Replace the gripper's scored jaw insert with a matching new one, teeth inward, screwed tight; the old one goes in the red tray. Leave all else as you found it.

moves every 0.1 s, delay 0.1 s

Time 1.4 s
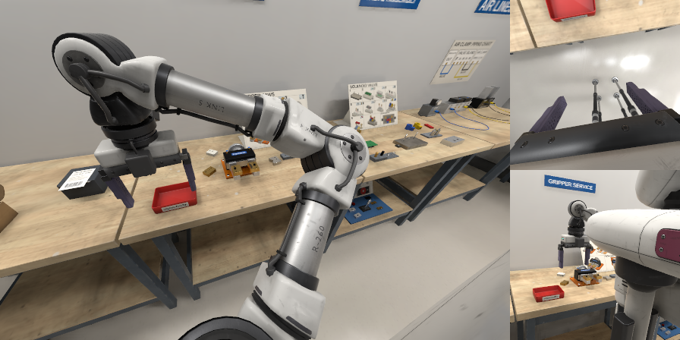C538 R448567313500600500592500539110e531544315

hold
B503498500
B511491500
B523482499
B533473499
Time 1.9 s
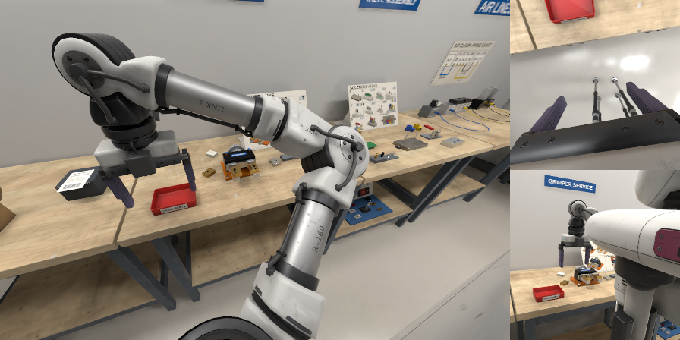C538 R448567313500600500592500539110e531544314

B541467498
B546464498
B548463498
B546464499
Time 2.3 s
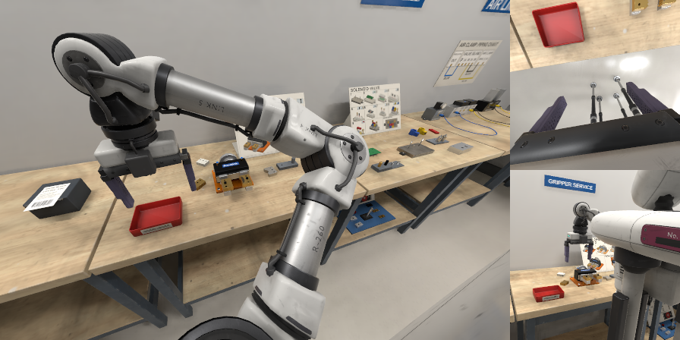C538 R448567313500600500592500539110e530544312

B541467499
B533473499
B523481499
B512491500
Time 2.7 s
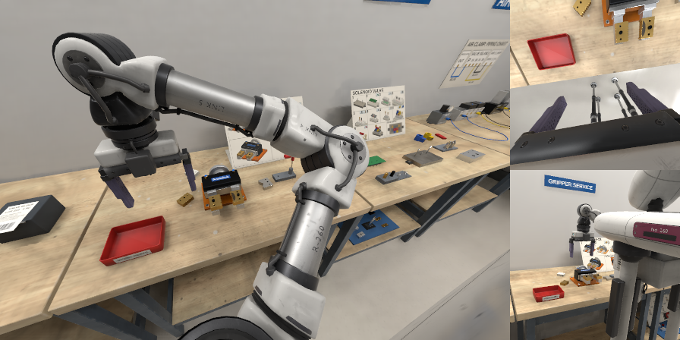C538 R448567313500600500592500539110e531543312

hold
hold
hold
hold
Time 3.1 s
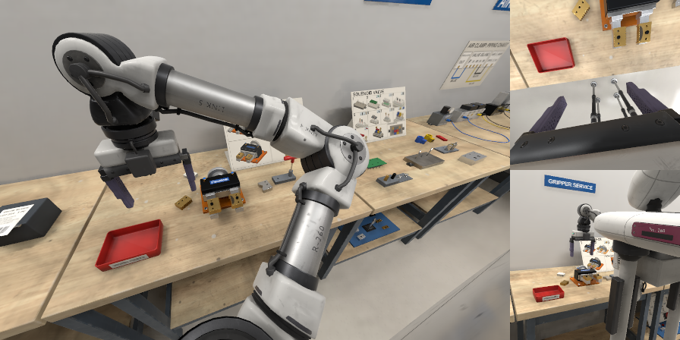C538 R448567313500600500592500539110e531544315

hold
hold
R501500501500500500460
R505502505500503500460
R512503511500507500460
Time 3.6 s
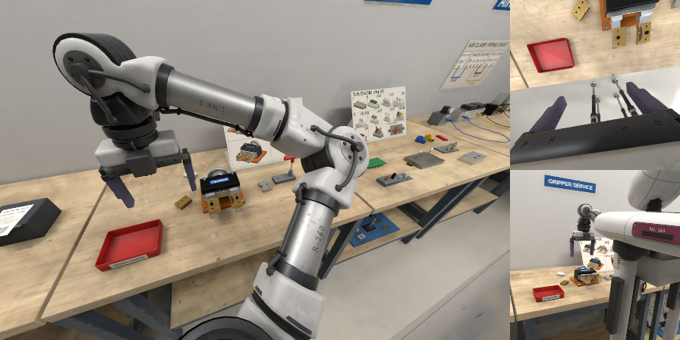C538 R449567313500600500592500538110e531544315

R520505519500511500500
R527507526500515500500e525507487
R532509531500518500500e530496475
R535510534500519500500e529495473
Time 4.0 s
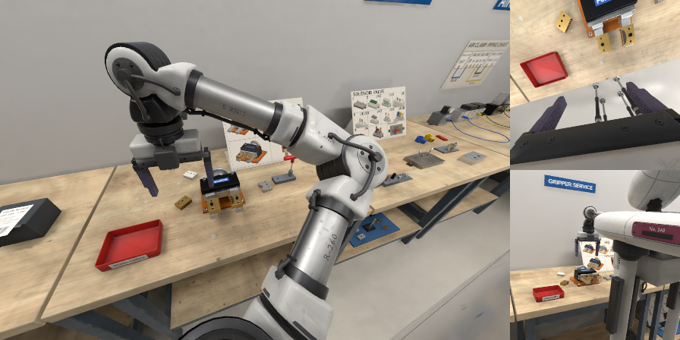C538 R458570322500600500598500521103e538546311

R536510535500519500460e524502479
R536510535501520500463
R536510535501520500500
R536509535500520500500
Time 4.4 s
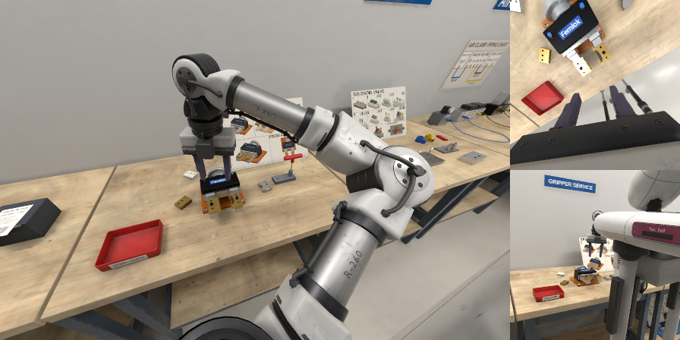C538 R471574335500600500600500496053e549547302

R536510535500520500500
R536510535501520499500
R536509535501520499500
R536509535500520500500e505502495
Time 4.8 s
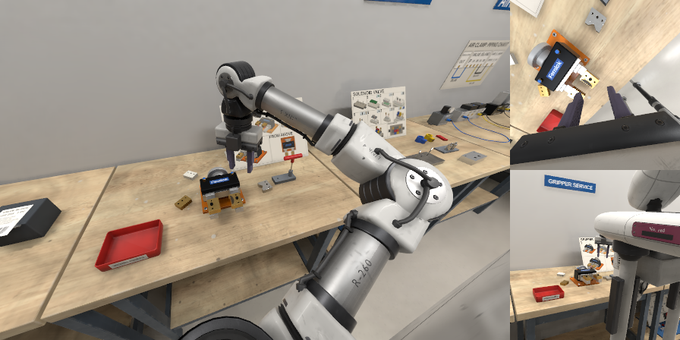C538 R488578351500600500593500464045e554550298

R536510536500520500500e503501497
R536510536501519500500
R536510535501519500500
R536510535501520500500
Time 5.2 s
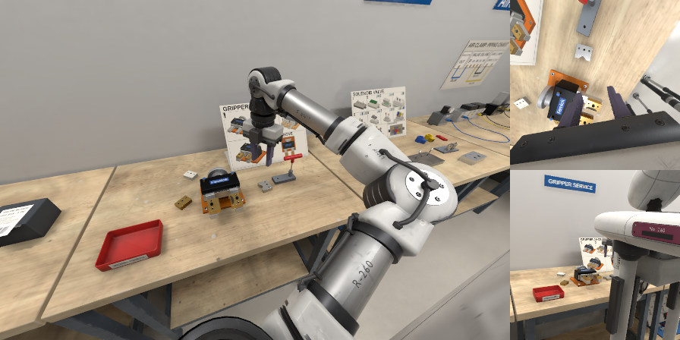C538 R504583366499600500579500439045e556551297

R535509536501520499500
R535509536500520499500
R535510536500520500500
R535510535501519500500
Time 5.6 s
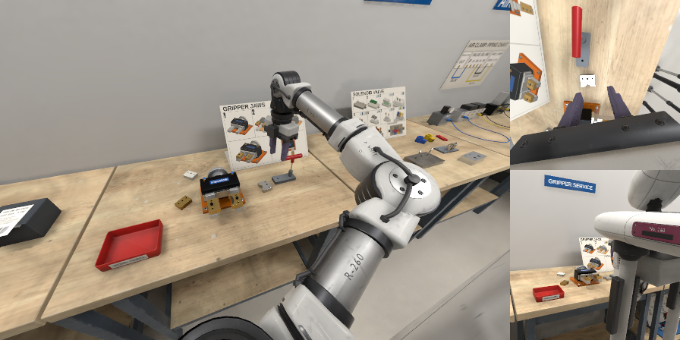C538 R520587380500600499558499419045e554553301

R533509533501518500500
R528507529501516500500
R520506522501512499500
R512504515501507499500
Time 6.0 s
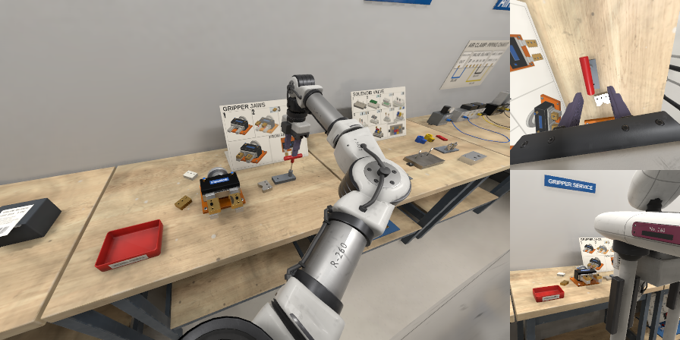C538 R533591393499600499536500407045e549555307

R505501508501503500500
hold
hold
hold
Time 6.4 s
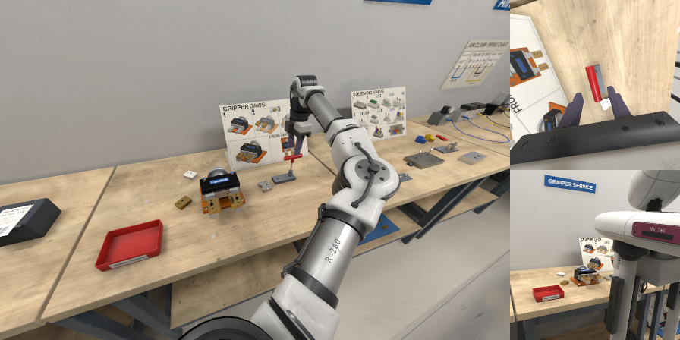C538 R535591396500600500532500405045e547556309

R500500500
hold
R501503500
R502509501
R502517502
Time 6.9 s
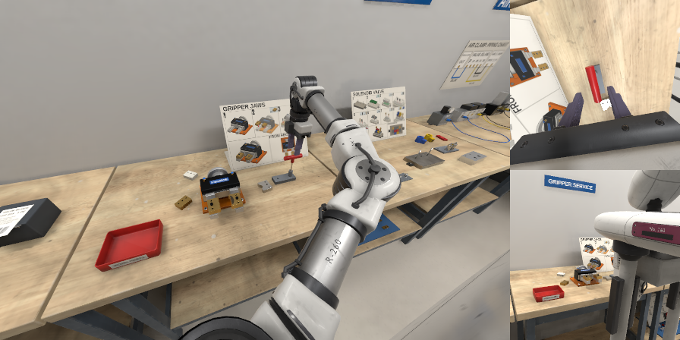C538 R536592396500600500532500405045e547556309

R502524502
R502526501
R502523500
R501518500
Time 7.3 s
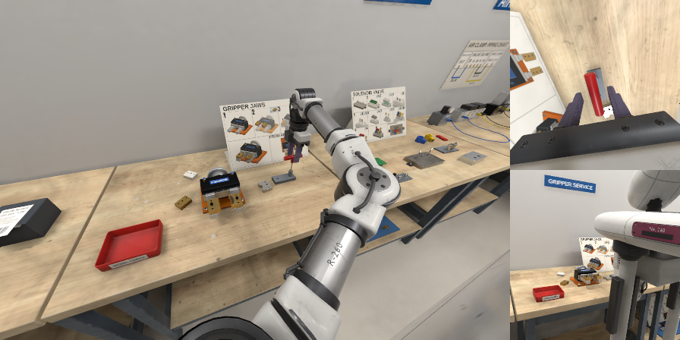C538 R536602396500600500532500405045e549560309

R500514500
R500509500
hold
hold
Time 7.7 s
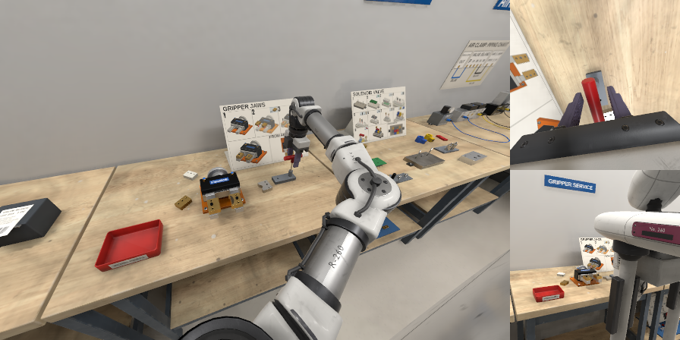C538 R537607396500600500532500405045e551563308

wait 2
R500500500500500500460
R500500500500500500460
R500500500500500500460
hold
R499500500500500500465
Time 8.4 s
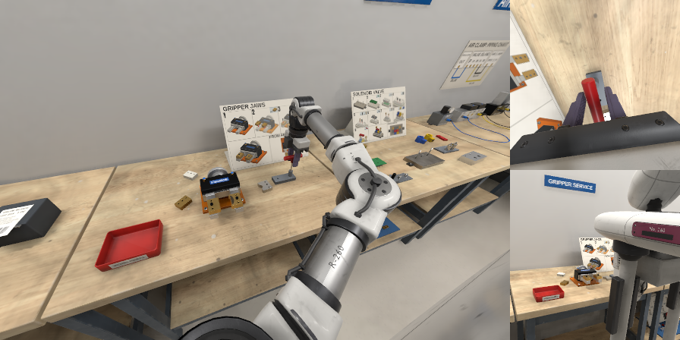C538 R537607396500600500532500405035e551563308

hold
hold
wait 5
R500493500
R500483500
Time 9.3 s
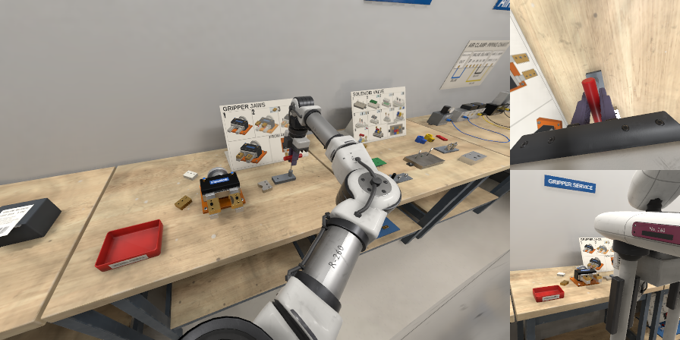C538 R536607396500600500532500405017e551563308

R500470500
R500461500
R500453500
R498452498500503499500
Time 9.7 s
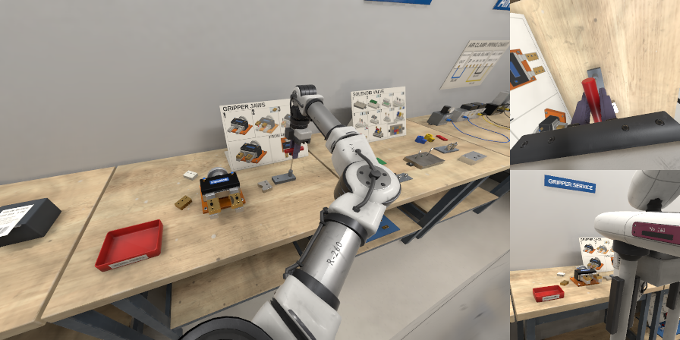C538 R536596396500600500532500405017e548558309

R485462487499520500500
R472476475499538500500
R468489471500544500500
R470496472500542500500
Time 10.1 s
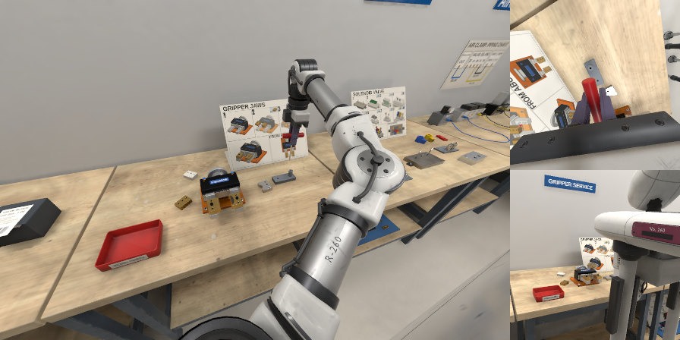C538 R531580391500600500505500400017e546549307

R471499473499541501500
R470500473499541501500
R471500473499540501500
R471500473499540501500e506497491
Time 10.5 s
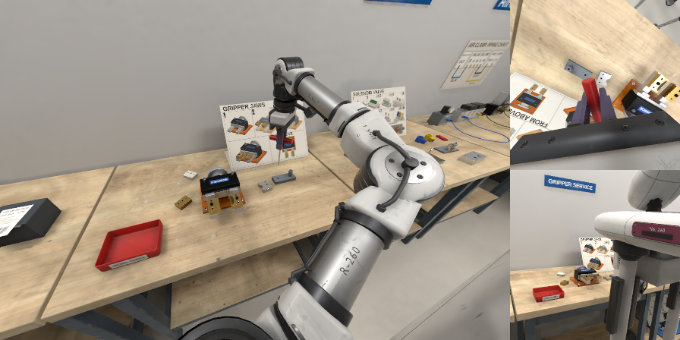C538 R518578380501600500447501415017e550545300

R471499474500540500500e505499493
R471499474500540500500e505503496
R471498474500540500500e503499496
R472499474499541501500e502503500
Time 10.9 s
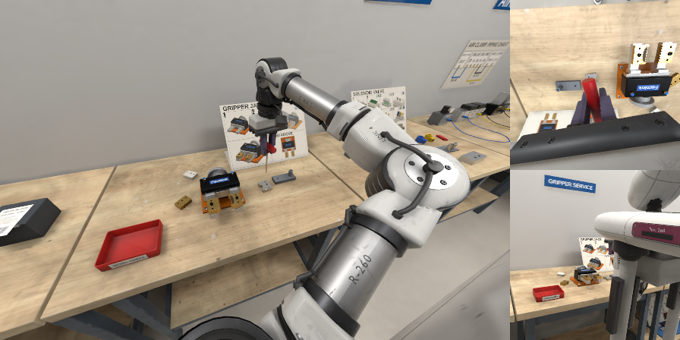C538 R506578369501600501409501458017e553543296

R471499474499541501500e500499499
R471500474499540501500e500502501
R471499474500540500500e498497500
R472501475500540500500e498501503
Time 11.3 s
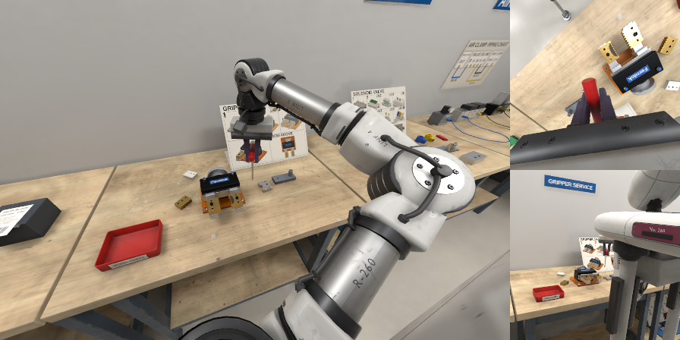C538 R493577358500600500401500515017e553543295

R475507477499536500500e498499502
R479514481499530500500e498497500
R487516488499518500500
R495514496500507500500
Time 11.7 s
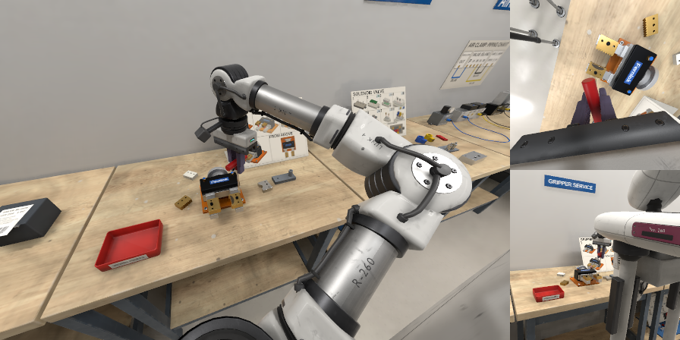C538 R484579350500600500418500558017e552542296

R500509500
hold
R500500500
hold
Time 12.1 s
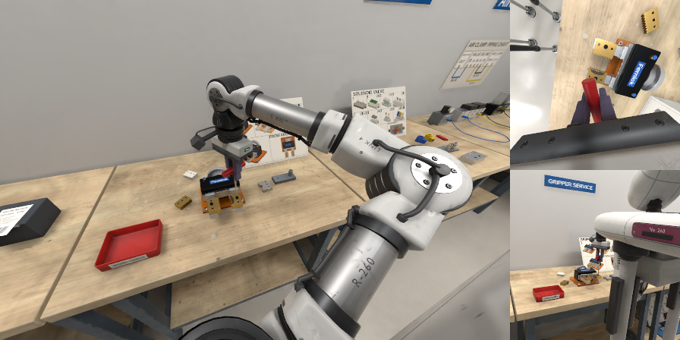C538 R482584348501600500425500567017e553543296

R500500500
R500503501
R500506502
R500508502
R500508500500499501500
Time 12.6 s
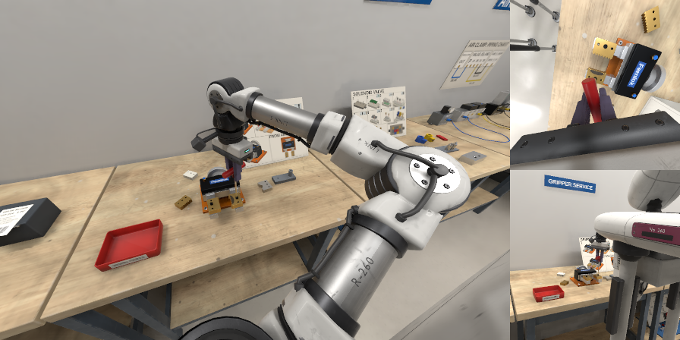C538 R482586348501600500425501566017e553543296

R500505500500494501500
R500501500500488500500
R500501500500481500500
R500501500500474500500
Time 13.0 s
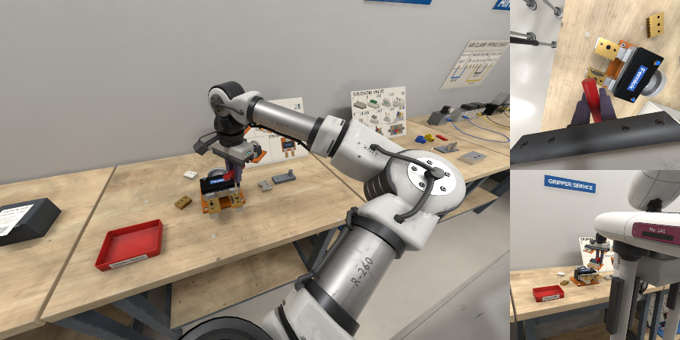C538 R482587348501600500418500557017e553545297

R500501500500467500500
R499501500500462500500
R500501500500456500500
R500501500499451501500e501506503
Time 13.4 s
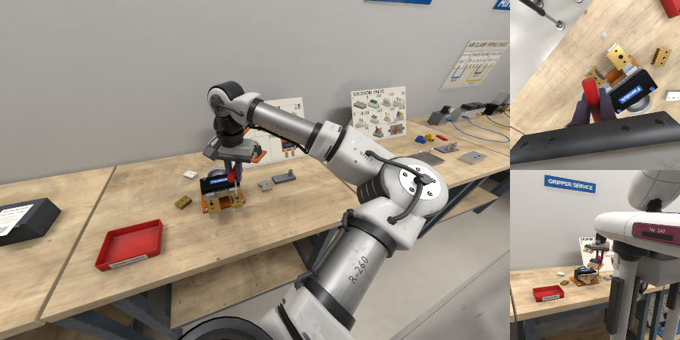C538 R481587348501600500401501512017e554550299

R500501500499449501500e500501501
R499501500500448500500e500498499
R499501500500448500500e500501500
R499501500500448500500e500499499
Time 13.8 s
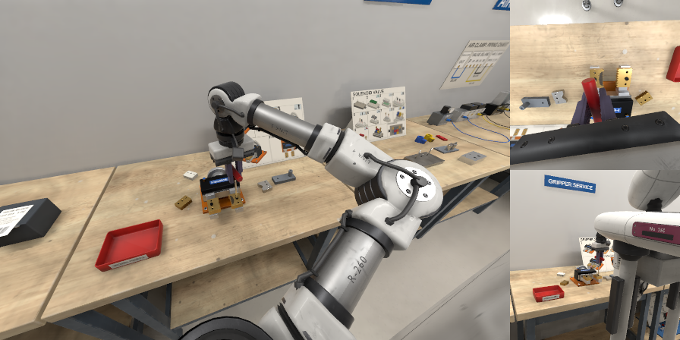C538 R481587348501600500419501442017e554552300

R500501500500448501500
R500501499500448501500e501502500
R499501500499448500500e500501501
R499501500500448500500e500496498
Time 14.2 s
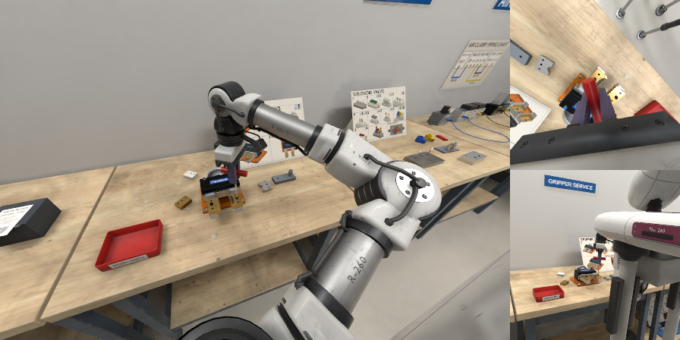C538 R481587348500600500480500402017e554553300

R500501500499448500500e500501500
R500501500500449501500e501498498
R500501500500449500500e500502501
R500501500500448500500e500498499
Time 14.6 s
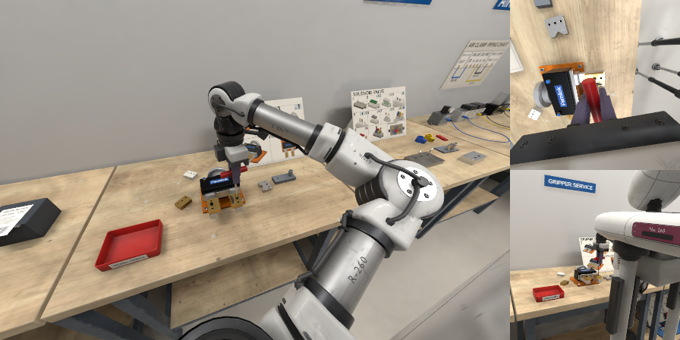C538 R482587348500600500552500415017e554552300

R500501500499448500500e500503501
R500501500499448500500e500500500
R500501500500448500500e500502501
R500501500500449500500e501500499
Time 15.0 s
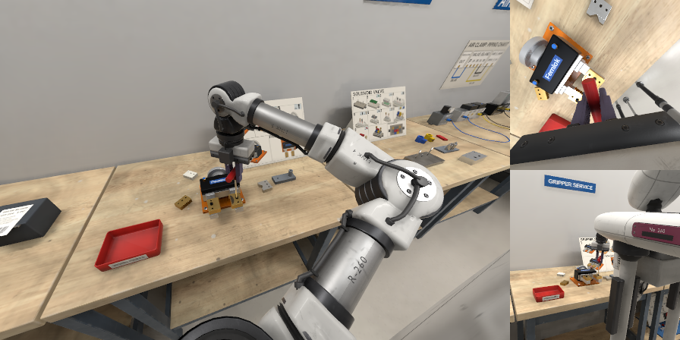C538 R482587348501600500597499474017e554552300

R500501500500449500500e500502501
R500501500499448500500
R500501500499448500500e500507504
R500501500499452500500e500500500
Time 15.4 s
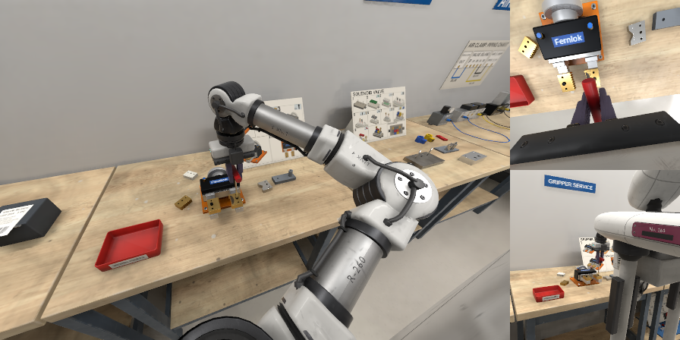C538 R482587348501600500588499547017e554554301

R500501500500469501500
hold
hold
hold
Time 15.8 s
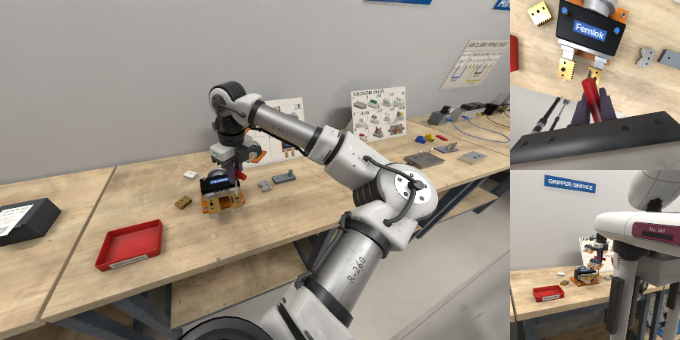C538 R482587348500600500565500576017e554554301

R499493500
R501484501500502500500
R509476508500511500500
R519476517500521500500
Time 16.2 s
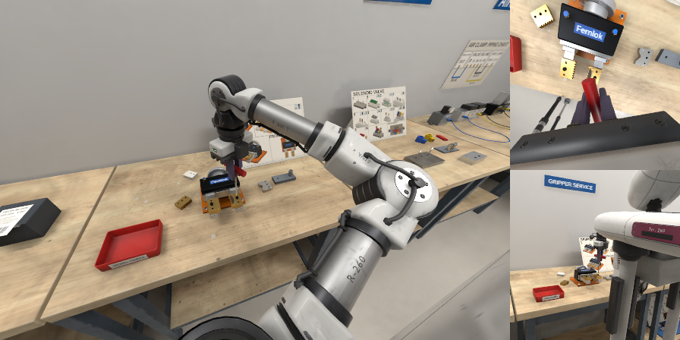C538 R482584348500600500566500575017e554553301

R528484525500531500500
R534495530500538500500e502487490
R536500533500541500500
R537501533500541500500
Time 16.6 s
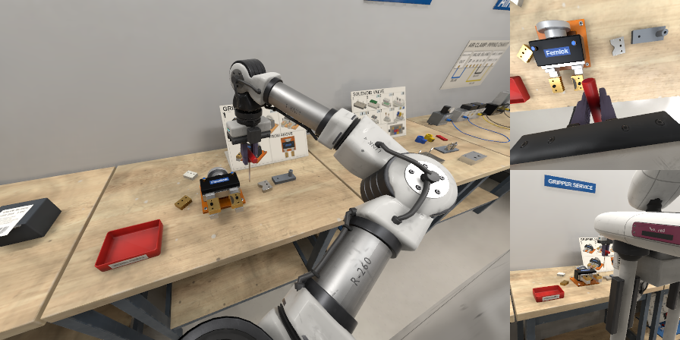C538 R493578358500600500591500542017e554548298

R537501533500541500500
R537501533501541499500
R537501533501541499500
R537502533501541500500
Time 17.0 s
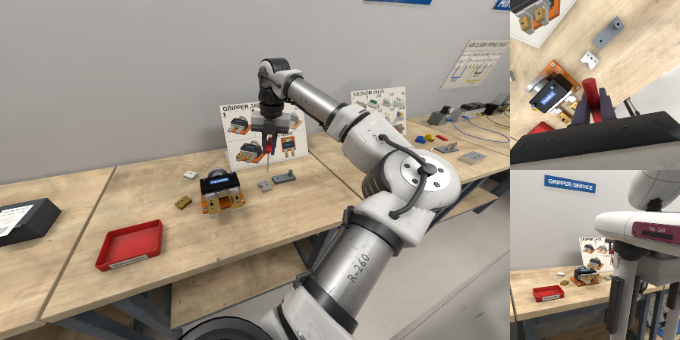C538 R510578373500600499597500476017e553545297

R537502534500541500500
R537502534500541500500
R536505533500541499500
R535511531501539499500
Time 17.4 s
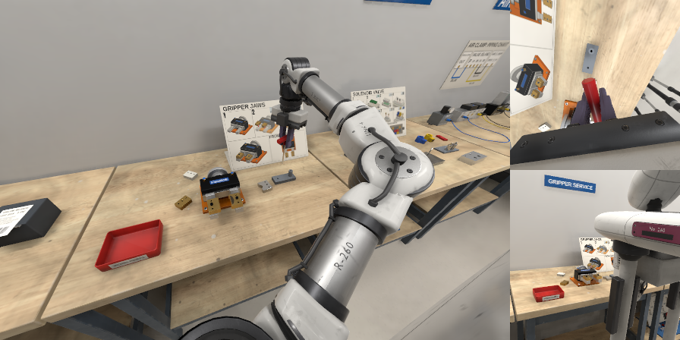C538 R526579387499600499566500425017e548545302

R527523525501530499500
R517532516501520500500
R507529508500510500500
R503520502500503500500
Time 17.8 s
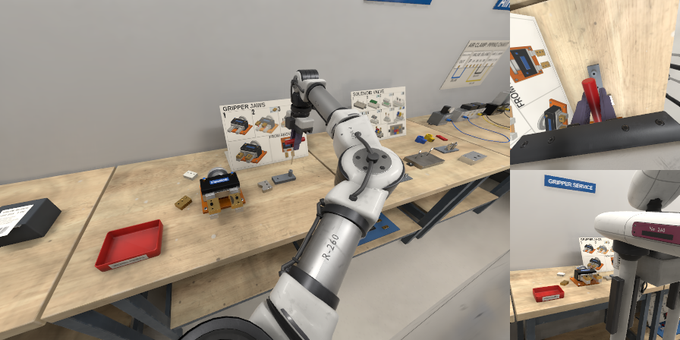C538 R536589396500600500532500405017e545549308

R500510501
hold
hold
hold
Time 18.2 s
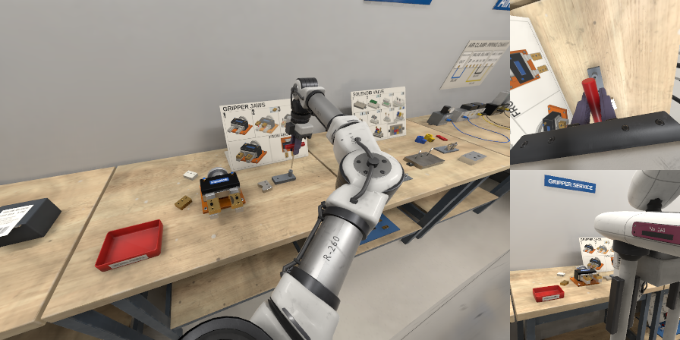C538 R537593396500600500532500405017e546552308

R499503500
R499506500
R499508500
R500508500
R500510500
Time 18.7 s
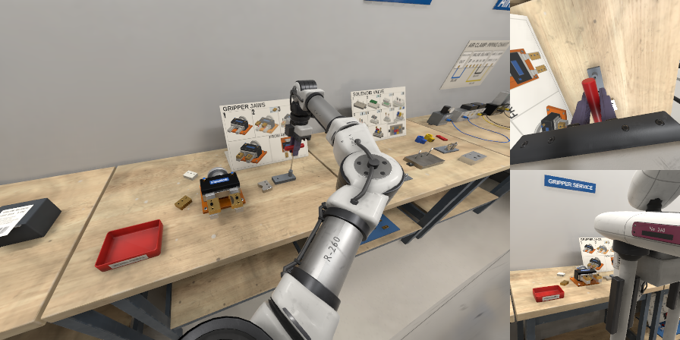C538 R536595396500600500532500405017e547553308

R500513500
R500518500
R500520500
R500518500
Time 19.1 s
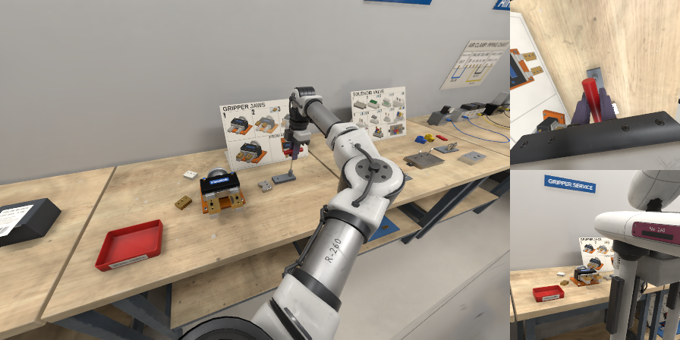C538 R536601396500600500532500405017e548555308

R500513500
R500507500
hold
hold
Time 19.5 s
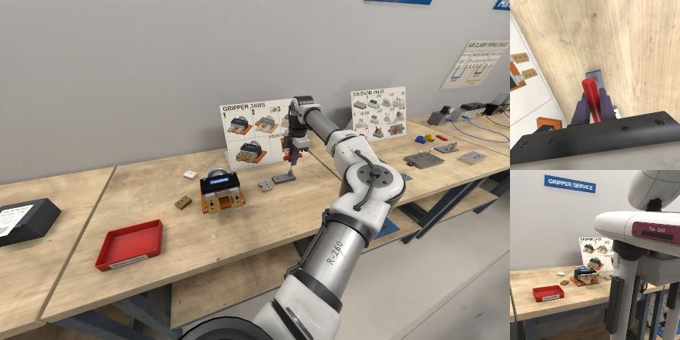C538 R536607396500600500532500405017e550558307

hold
hold
R500500500500500500523
hold
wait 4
